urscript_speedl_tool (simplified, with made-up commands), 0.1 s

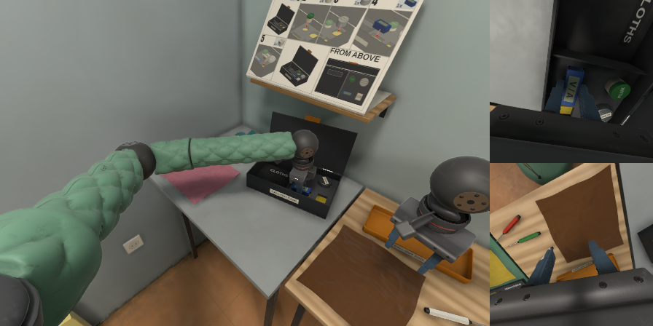R 342 461 254, 0 100 0, -57 0 82, 59. L 205 606 600, 13 99 9, 50 -15 85, 26. Base. Head 20 39. Camera 675, 0 63 77, 100 0 0

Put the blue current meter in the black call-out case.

right: speedl(in_tool([0.000, 0.000, 0.000, 0.00, 0.00, 0.00]), a=5)
right: rq_move(118)
left: speedl(in_tool([-0.008, 0.012, 0.020, 0.36, 0.16, 0.02]), a=5)
left: rq_move(218)
set_base([0.000, 0.000, 0.00])
set_head([0.00, 0.00])
